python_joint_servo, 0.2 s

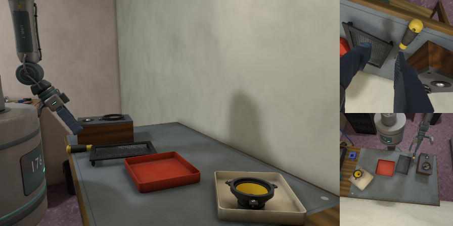R joints -84 43 135 82 -33 -11, 203 366 896, 55 4 -83, -19 98 -8, 50. Torso joints 280. Base. Camera 365 -644 1140, 18 96 -19, 98 -19 -2
arm.servo_j([-1.469, 0.745, 2.365, 1.440, -0.581, -0.192])
arm.gripper.move(0.050)
torso.move(0.280)
base.move(0.000, 0.000, 0.000)

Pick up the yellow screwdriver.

arm.servo_j([-1.592, 0.815, 2.280, 1.546, -0.693, -0.112])
